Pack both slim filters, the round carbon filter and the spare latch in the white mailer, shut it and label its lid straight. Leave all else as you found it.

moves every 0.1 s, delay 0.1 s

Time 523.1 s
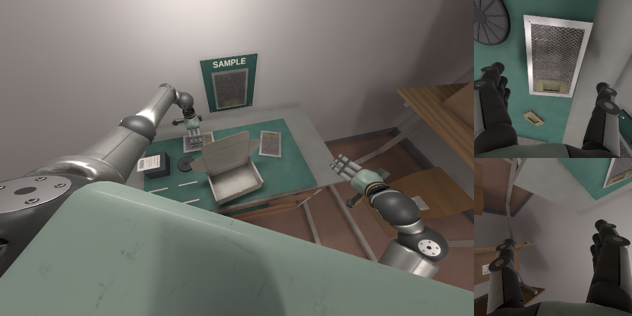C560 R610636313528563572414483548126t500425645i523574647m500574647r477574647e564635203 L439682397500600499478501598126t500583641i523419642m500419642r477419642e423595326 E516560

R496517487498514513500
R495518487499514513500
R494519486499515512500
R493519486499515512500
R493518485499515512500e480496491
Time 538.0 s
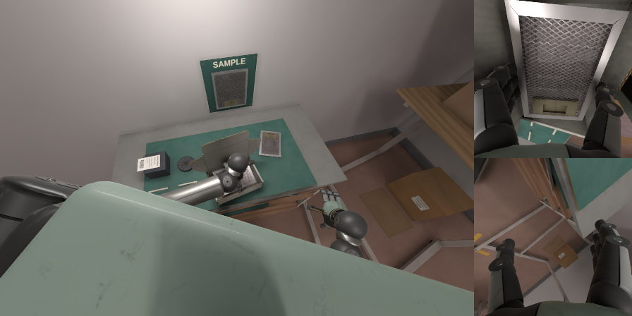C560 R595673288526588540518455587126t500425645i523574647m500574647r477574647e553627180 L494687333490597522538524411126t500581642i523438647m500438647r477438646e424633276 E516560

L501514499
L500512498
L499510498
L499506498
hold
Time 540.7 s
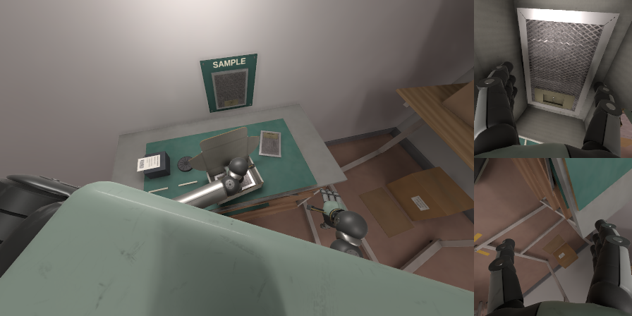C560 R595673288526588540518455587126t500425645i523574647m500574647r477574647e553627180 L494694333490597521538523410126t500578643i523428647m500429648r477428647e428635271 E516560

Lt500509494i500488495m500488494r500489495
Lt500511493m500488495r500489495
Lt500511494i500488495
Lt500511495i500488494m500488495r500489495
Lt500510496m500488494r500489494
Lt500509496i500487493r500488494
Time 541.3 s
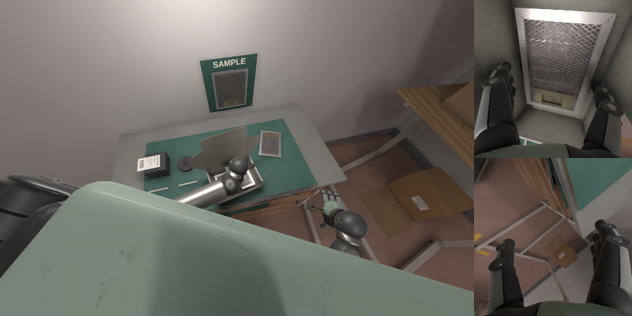C560 R595673288526588540518455587126t500425645i523574647m500574647r477574647e553627180 L494694333491597521538523410126t500574644i523426648m500426647r477426647e429635270 E516560

Li500488493m500488493
Li500488493r500489494
Lm500488494
Lt500509496
hold
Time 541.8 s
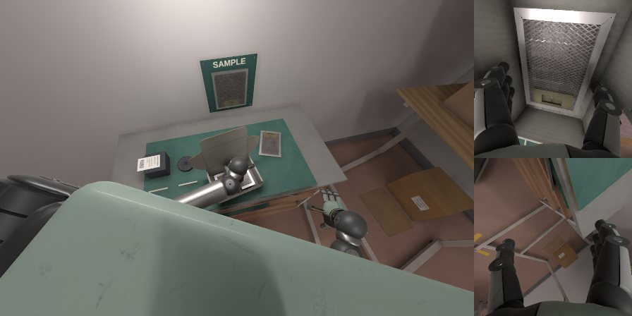C560 R595673288526588540518455587126t500425645i523574647m500574647r477574647e553627180 L494694333491597521538523410126t500573644i523424645m500424646r477424646e429635270 E516560

Lt500509496
Lt500509496
hold
Lt500509496
Li500490496
Lm500490495
L500501499i500491496r500491496
L500502497t500509496r500492496
L501503496m500491495
L501504496
L501504496i500492496r500493497
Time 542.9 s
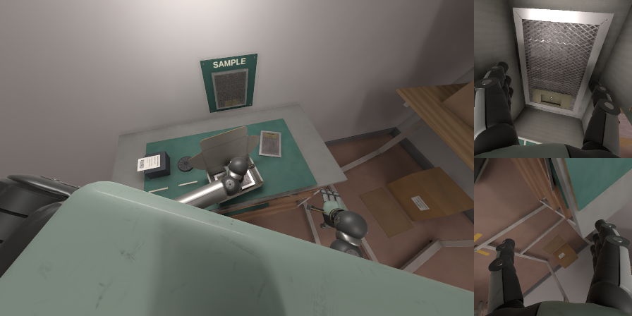C560 R595673288526588540518455587126t500425645i523574647m500574647r477574647e553627180 L494694333491597521538523410126t500571645i523423645m500423645r477423645e429635270 E516560

L500503496m500492496
Li500493496m500493496r500494497
Lr500494497
Li500493497m500493497
Lt500510495i500493497m500494497r500494497
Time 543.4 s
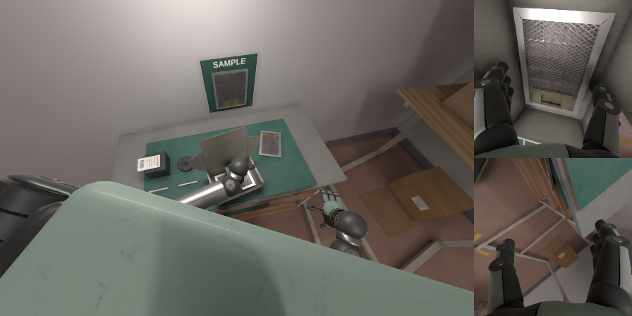C560 R595673288526588540518455587126t500425645i523574647m500574647r477574647e553627180 L495695332491597520538522410126t500571645i523423645m500423644r477423645e429635270 E516560

Lm500494498r500495498
R504498498500501499500 L500499498t500502500i500501500m500499500r500502501
R512495497500503498500 L500495498i500505501m500503501r500504501
R522492494501504497500 L500490499m500504501r500505501
R533488491501506496500 L500486500t500498501i500501501m500501501r500502501
R539486489501508494500 L499482499t500491503i500503502m500503502r500503502
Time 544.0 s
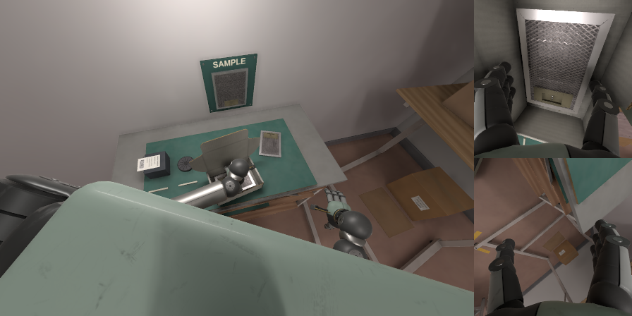C560 R600671287530587539520454586126t500425645i523574647m500574647r477574647e553627180 L495693331490597522538524411126t500572645i523428646m500427646r477427646e427634272 E516560

R543484489502509493500 L499476499t500488503i500504502m500504502r500504502
R544485489502508493500 L501470497t500503499i500501500m500501500r500501500
R542486489501508494500 L504465491m500500499
R536488491501507495500 L503465481500500499500
R526490493501505496500 L501470468501501497500
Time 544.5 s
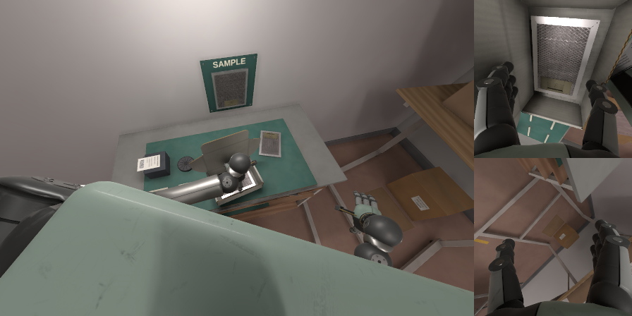C560 R623663281545582536528449582126t500425645i523574647m500574647r477574647e555628182 L496679330490597522538524411122t500569647i523429647m500430647r477430647e422631281 E516560

R515493494501503497500 L496477458502502495500
R506496496 L489483453502501494500
L486484453e473484509
L488482458499500501500e488487516
L494483470498499504500e501494513
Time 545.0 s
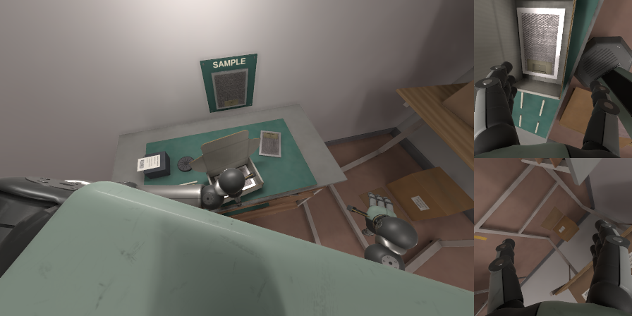C560 R631660280550579534530447579126t500425645i523574647m500574647r477574647e555629184 L493667308498597526538525411126t500573645i523428647m500429647r477429647e408623288 E516560

L499489484498499504500e507500506
L502493492498500503500
L509491493498501501500e511516476
L510490494e513530440
L498496496499499502500e511529422
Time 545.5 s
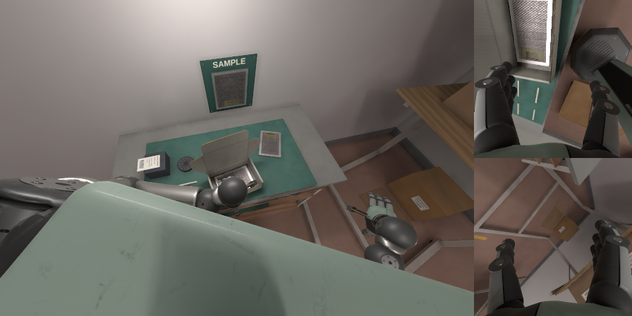C560 R631660279550579534530447579126t500425645i523574647m500574647r477574647e555629183 L493660299493597523537524410126t500573645i523428647m500429647r477429647e410624287 E516560

L491500498500498502500e506515446
L494501500501499501500e501503482
hold
hold
hold
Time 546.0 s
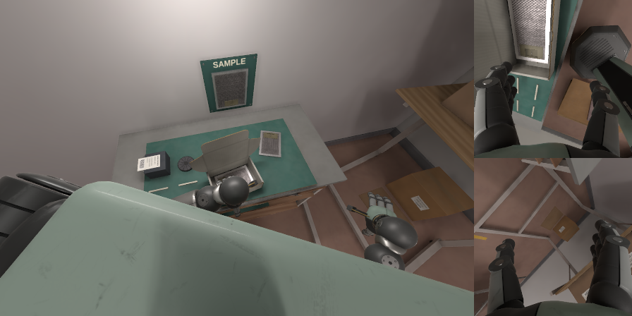C560 R631660280550579534530447579126t500425645i523574647m500574647r477574647e555629184 L492660298491597522538524411126t500573645i523428647m500429647r477429647e414632266 E516560

hold
R499499499 L500499498
R498499499 L500499498
hold
hold
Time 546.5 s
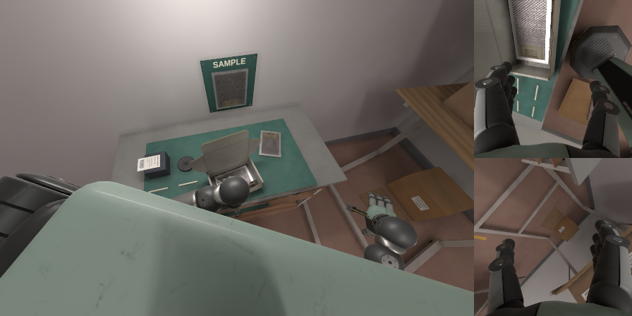C560 R631660280550579534530447579126t500425645i523574647m500574647r477574647e556629184 L492660298491597522538524411126t500573645i523428647m500429647r477429647e414632266 E516560

hold
B500499503
B500498511
B500496522
B501494533
B501492544
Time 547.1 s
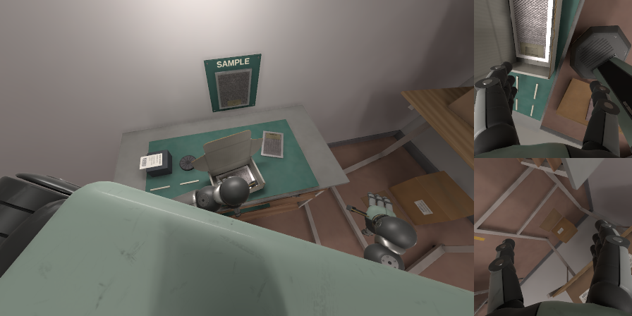C560 R631660280550579534530447579126t500425645i523574647m500574647r477574647e556629183 L492660298491597522538524411126t500573645i523428647m500429647r477429647e414632266 E516560

B502490554
B502489562
B502487569
B502487574
B502486576
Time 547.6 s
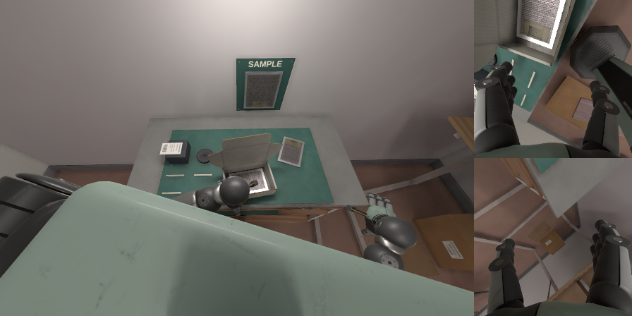C560 R631660280550579534530447579126t500425645i523574647m500574647r477574647e556629183 L492660298491597522538524411126t500573645i523428647m500429647r477429647e414632266 E516560

B503486578
B503486577
B502487575
B502487571
B502488565
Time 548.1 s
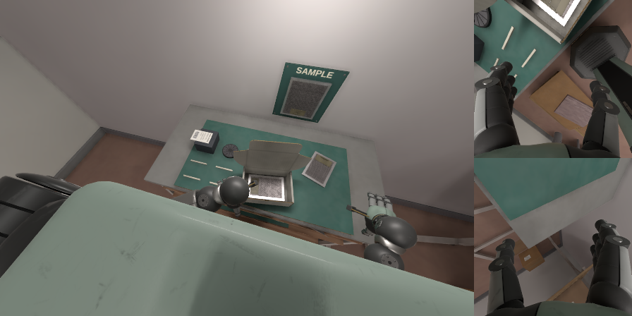C560 R630660280550579534530447579126t500425645i523574647m500574647r477574647e556629183 L492660298491597522538524411126t500573645i523428647m500429647r477429647e413632266 E516560

B502490556
B501492548
B501493538
B500495527
B500497516
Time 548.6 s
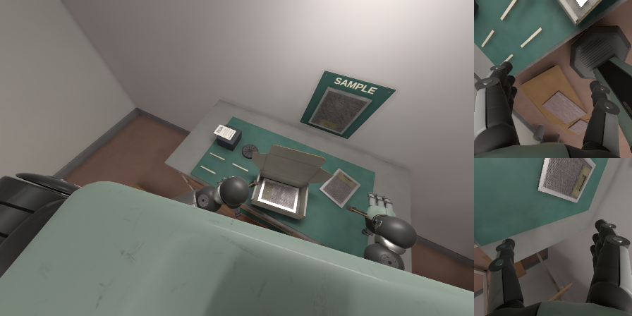C560 R631660280550579534530447579126t500425645i523574647m500574647r477574647e556629183 L492660298491597522538524411126t500573645i523428647m500429647r477429647e413632266 E516560

hold
hold
hold
hold
hold
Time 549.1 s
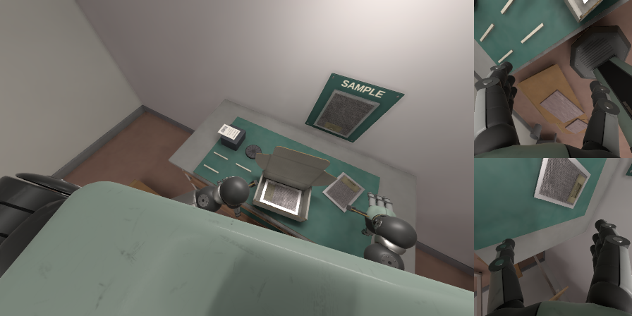C560 R631660280550579534530447579126t500425645i523574647m500574647r477574647e556629183 L492660298491597522538524411126t500573645i523428647m500429647r477429647e414632266 E516560

hold
Rt500496498i500504498m500504498r500504498
Rt500488493i500512494m500512494r500512494
Rt500479485i500522487m500522487r500522487
Rt500476482i500524485m500524485r500524485
Rt500482485i500518487m500518487r500518487
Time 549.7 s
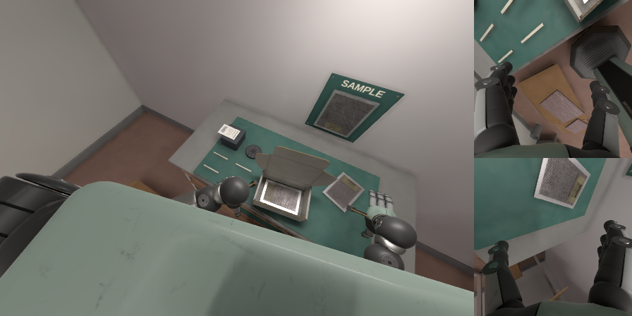C560 R631660280550579534530447579126t500412637i523589639m500589639r477589639e556629183 L492660298491597522538524411126t500573645i523428647m500429647r477429647e414632266 E516560

Rt500489490
hold
hold
R500502504498497500500t500500501i500499500m500499500r500499500 L498506504502499497500
R502505510495493500500t500504504i500495503m500495503r500495503 L496512509503497494500
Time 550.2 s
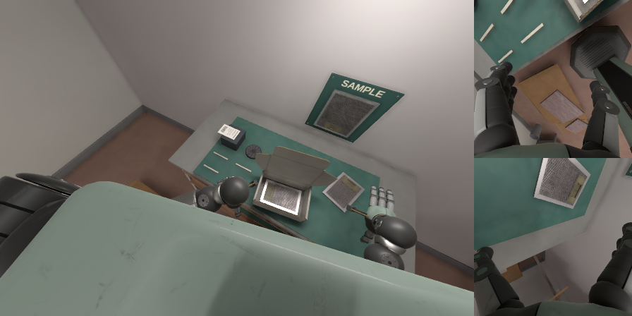C560 R631660280550579534530447579126t500398625i523602629m500602629r477602629e556629183 L492660298491597522538524411126t500573645i523428647m500429647r477429647e414632266 E516560

R503508518492490501500t500508507i500492505m500492505r500492505 L492517515505495490500
R504510523490487502500t500511509i500490506m500490506r500490506 L491518519506493487500
R505511526490485502500t500512510i500489507m500489507r500489507 L489516520507492486500
R505512525490484502500t500512509i500488508m500488508r500488508 L487513521507491485500
R506511524489484502500t500502502i500498501m500498501r500498501 L486510520507490485500
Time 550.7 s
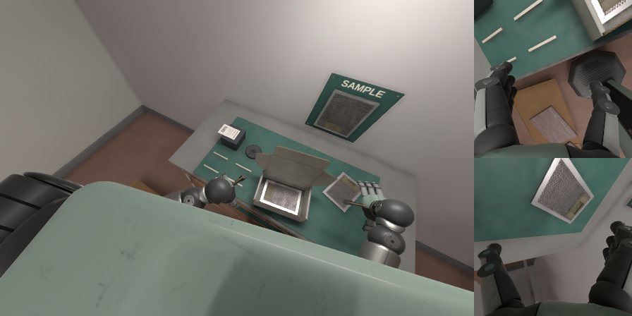C560 R633666291540586531511462592126t500409635i523589637m500589637r477589637e557635200 L488669308508594533553523419126t500573645i523428647m500429647r477429647e399625263 E516560

R507511523489484503500t500507504i500495503m500495503r500495503 L485508519507490486500
R507510522490485504500t500502502i500499501m500499501r500499501 L486506519507490486500e475481491
R507510522491485504500t500505504i500496503m500496503r500496503 L487505518506491487500
R507510521491484505500t500501501i500499501m500499501r500499501 L488504515505493490500
R507509519491484505500t500513506i500494503m500494503r500494503 L492503509503495493500
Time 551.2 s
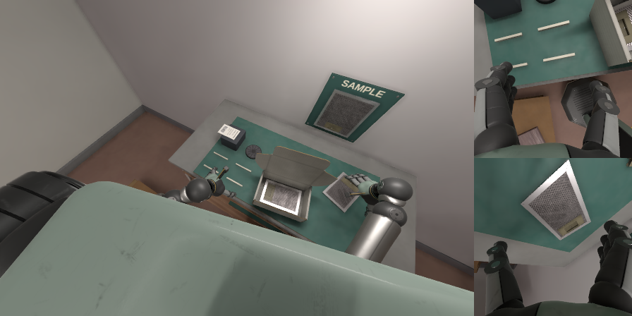C560 R637673304527594522485481597126t500415640i523583641m500583641r477583641e563637223 L481673319525585546572516432126t500573645i523428647m500429647r477429647e385615257 E516560

R507509519491484505500t500502501i500498502m500498502r500498502 L496501504
R508508517491484506500 L499499500501499499500
R507507517492484507500 L500499499
R507507516492484506500
R507508515492485506500
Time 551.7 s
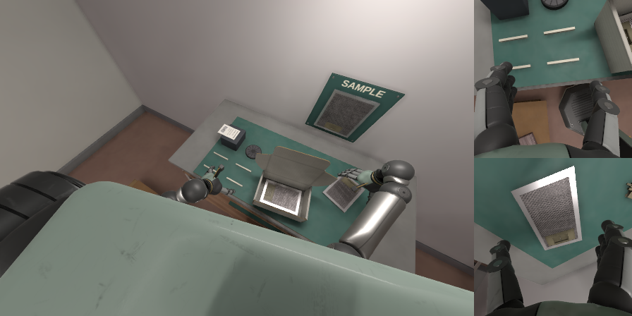C560 R640679314510599512457494590126t500418641i523581643m500581643r477581643e572633242 L479673321527583549575514435126t500573645i523428647m500429647r477429647e382613255 E516560

R506507514492486506500
R504504510494489505500
R503502506496493503500
R501501502
R500499500500499500500
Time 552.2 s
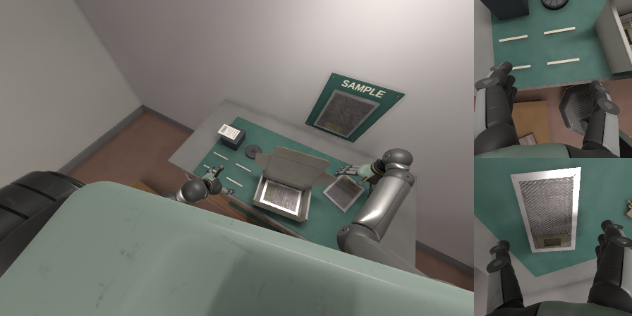C560 R642682319499600501440499580126t500418641i523581643m500581643r477581643e582627254 L479673321527583549575514435126t500573645i523428647m500429647r477429647e382613254 E516560

hold
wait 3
L500500499
hold
L499500499
hold
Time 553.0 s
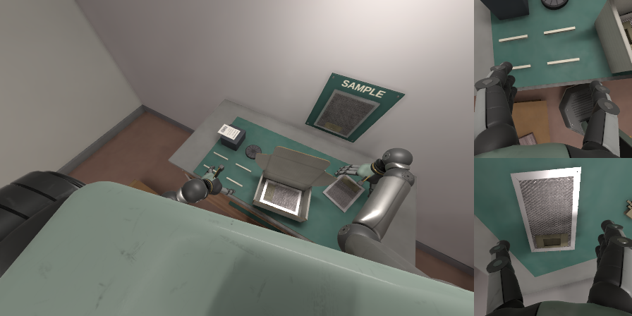C560 R642682320500600501440499580126t500418641i523581643m500581643r477581643e583626254 L479673321527583549575514435126t500573645i523428647m500429647r477429647e382613255 E516560

L500500499
hold
R500504498
R500512497
R500521496
R500529496
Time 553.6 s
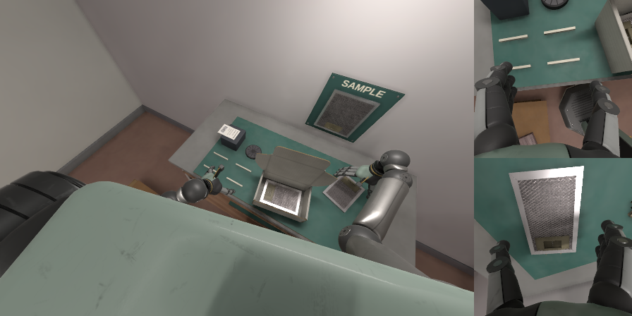C560 R642685319499600501440499580126t500418641i523581643m500581643r477581643e583627253 L479674321527583549575514435126t500573645i523428647m500429647r477429647e382613255 E516560

R500531495
R500525496
R499519498
R499514499
R500510499
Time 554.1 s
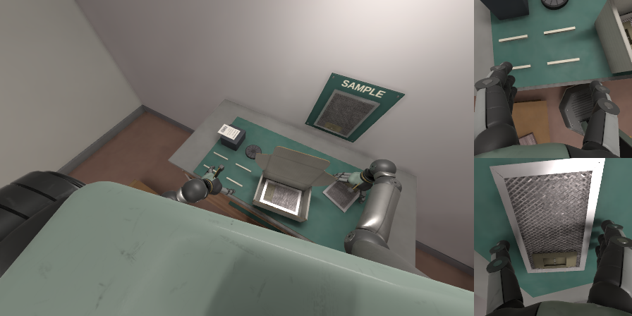C560 R642700318499600501440499580126t500418641i523581643m500581643r477581643e586627250 L479673321527583549575514435126t500573645i523428647m500429647r477429647e382613255 E516560

R500507499
R500505500
R499503499r500499500
Ri500500499m500499500
Rm500499499r500499499
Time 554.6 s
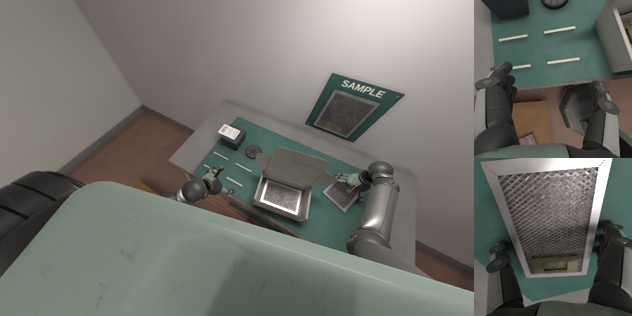C560 R643702318500600502440499580126t500417641i523581643m500581643r477581643e588626251 L480674321527583549575514435126t500573645i523428647m500429647r477429647e383613255 E516560

Rt500501500
R500502499500501501500i500499500
R501500500 L500499499
R501499500500501500500t500504502m500501500r500501500
Rt500508504i500498501m500499501r500500501
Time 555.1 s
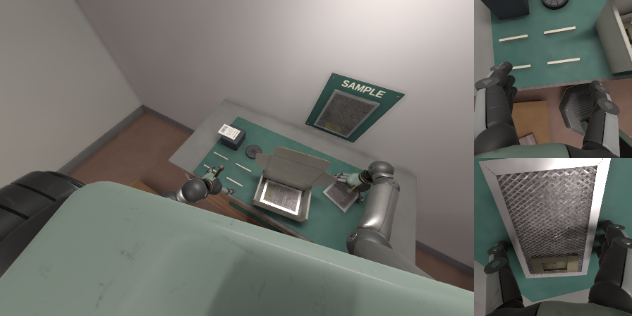C560 R643702319499600501440499580126t500416640i523581642m500581642r477581642e588626251 L480673321527583549575514435126t500573645i523428647m500429647r477429647e383613255 E516560

Rt500512506i500496502m500497502r500497502
Rt500513506i500495502m500495502r500495502
Rt500511505m500496502r500496502
Rt500515506i500494503m500494503r500494503
R499501500501500501500t500516506
Rt500516506i500494503m500494503r500494503
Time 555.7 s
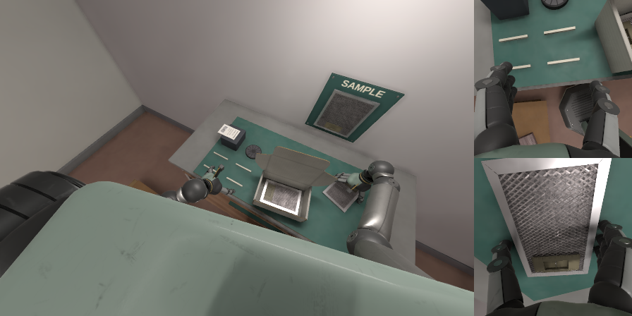C560 R643702318500600501441499581126t500421643i523577644m500578644r477579643e588626251 L479673321527583549575514435126t500573645i523428647m500429647r477429647e383613255 E516560

R498501501t500518506i500493503m500493503r500493503
R498501501t500519506i500492503m500492503r500492503
R498501500t500519506i500491504m500491504r500491504
Rt500518505
R498501500t500519504i500491503m500492503r500492503
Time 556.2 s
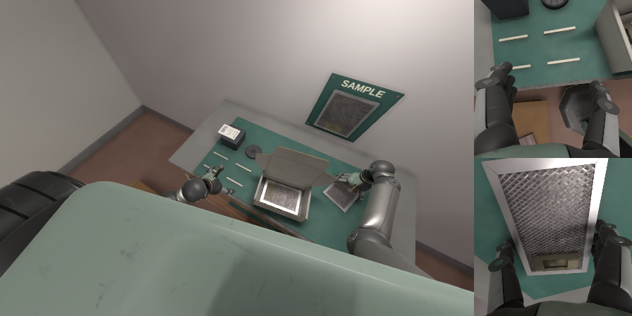C560 R643701319500600501441499581126t500427646i523572647m500572647r477573646e588626251 L479673321527583549575514435126t500573645i523428647m500429647r477429647e383613255 E516560

hold
hold
R498501499
Rt500519504
hold
hold
hold
R498500500
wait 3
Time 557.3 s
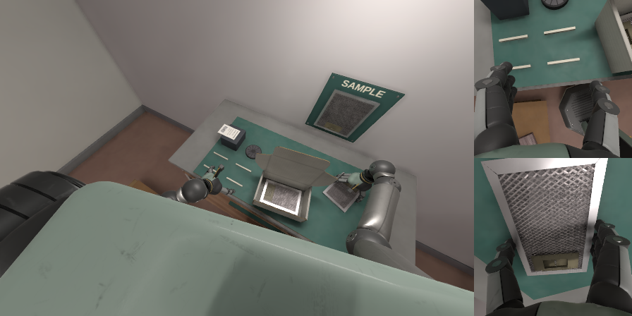C560 R643701319499600501441498581126t500428645i523571647m500572647r477572647e588626251 L479673321527583549575514435126t500573645i523428647m500429647r477429647e382613255 E516560

R499495499
R499490499
R499483499
R499476498
R497470493500502499500
R493467485501505497500
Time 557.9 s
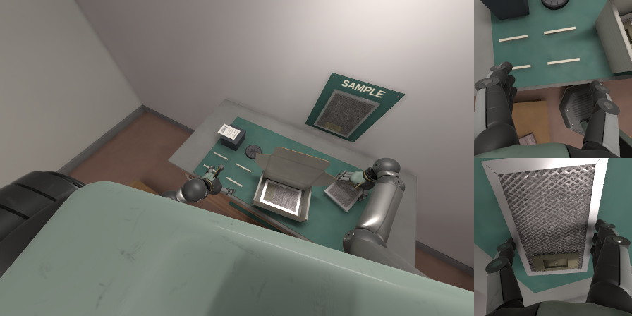C560 R643695318499600502441498581125t500429645i523572647m500572647r477572647e585627251 L479673321527583549575514435126t500573645i523428647m500429647r477429647e382613255 E516560

R487469472501509494500
R481473461501512491500
R475476456501514490500
R471477458502515491500
R467478462502516492500
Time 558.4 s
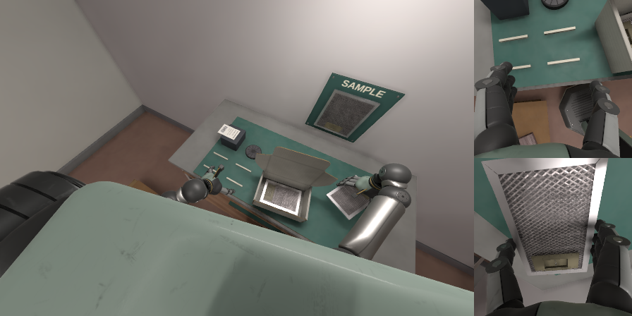C560 R637680305510599503453502588125t500429645i523572647m500572647r477572647e569635236 L479673321527583549575514435126t500573645i523428647m500429647r477429647e382613254 E516560

R462479467503516494500
R458480473504516496500
R454481480505516497500
R450485488506515499500
R448490495506514502500
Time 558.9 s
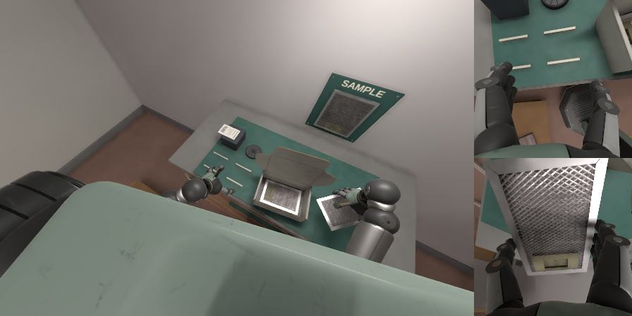C560 R614667287524597505485499599125t500429645i523572647m500572647r477572647e556637212 L480673321527583549575514435126t500573645i523428647m500429647r477429647e383613255 E516560

R448495502506513504500
R448499508507512505500t500519505i500490503
R450502513507511505500e497498493
R451503517507511506500e500499498
R452505519507510507500e505500501
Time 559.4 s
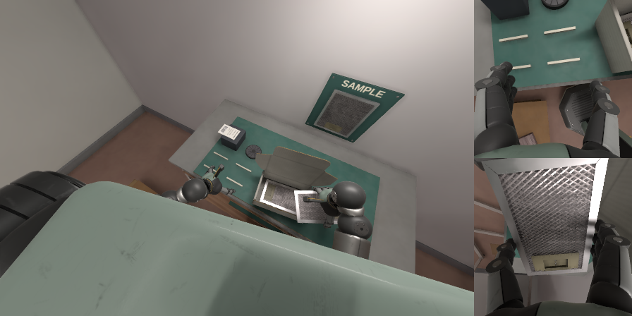C560 R585665290520597512509486599125t500429646i523572647m500572647r477573647e554635201 L480674321527583549575514435126t500573645i523428647m500429647r477429647e383613255 E516560

R452507520507510507500e510501503
R455508519507510506500e513502507
R459508518507509506500e515502509
R468507515506507505500
R479504510504505504500
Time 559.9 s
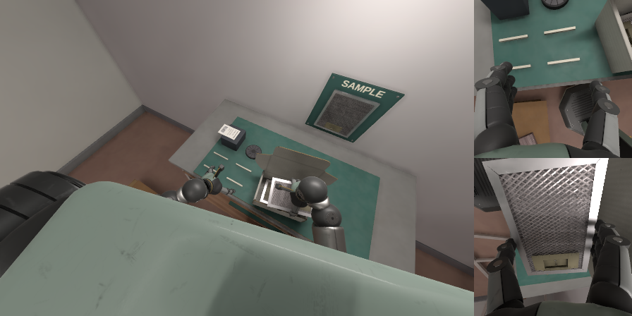C560 R562669300513597520528477593125t500429646i523572647m500572647r477573647e561635203 L480674321527583549575514435126t500573645i523428647m500429647r477429647e383613255 E516560

R489502504
hold
R500499499
hold
hold
